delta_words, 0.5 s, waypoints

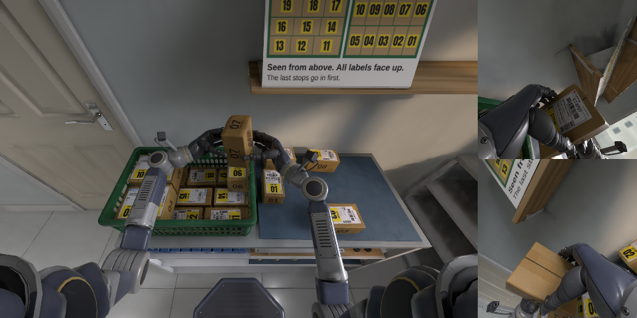R 36 415 409, -97 0 25, 25 0 97, 96, tips 15 -13 123, 20 105 124, 4 104 125, -13 104 122, -28 97 106. L -33 418 426, 96 -13 -24, -24 1 -97, 96, tips 15 12 123, 21 -105 124, 4 -103 125, -12 -103 121, -28 -97 106. Base. Head 0 50. Camera 748, 0 77 64, 100 0 0

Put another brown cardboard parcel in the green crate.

R away 1 tipaway 0t500496499i500507497m500504499r500504499l500504499 L right 1 near 1 tipaway 0 close 10t500470504i500516503m500512500r501505501l500500500 B500500500 E501500
